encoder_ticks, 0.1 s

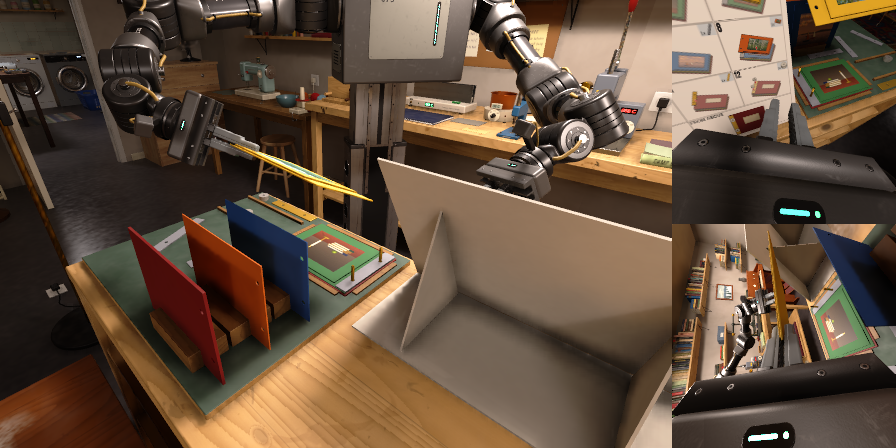R joints 78 73 -98 81 -14 55 -51, 561 -423 232, 35 88 -32, 23 -41 -88, 4. L joints 56 5 -41 53 -60 -4 -162, 665 -67 135, 20 -86 -48, -98 -14 -15, 15. Torso joints 830. Base. Camera 1156 -391 413, -86 17 -48, 19 98 0
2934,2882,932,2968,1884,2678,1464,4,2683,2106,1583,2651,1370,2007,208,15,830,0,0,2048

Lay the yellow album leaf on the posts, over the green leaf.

2828,2861,941,2964,2023,2697,1600,0,2683,2105,1583,2650,1370,2008,207,15,830,0,0,2048
